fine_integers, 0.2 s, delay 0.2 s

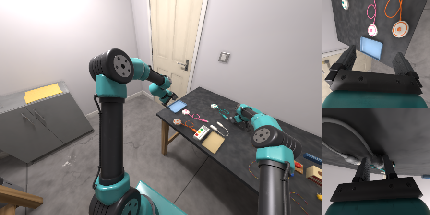R 914 -184 25, 44 28 -85, -74 65 -17, 36. L 662 308 195, 49 -42 -76, -74 26 -62, 94. Camera 43 43 710, 66 38 -65, 50 -86 0
91415,-18366,2540,-11263,23324,831,3576,66199,30789,19531,-15074,23381,-9756,9400

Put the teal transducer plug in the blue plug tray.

90924,-17640,5439,-11342,23321,781,4193,60365,40035,21179,-15553,22602,-8435,9400
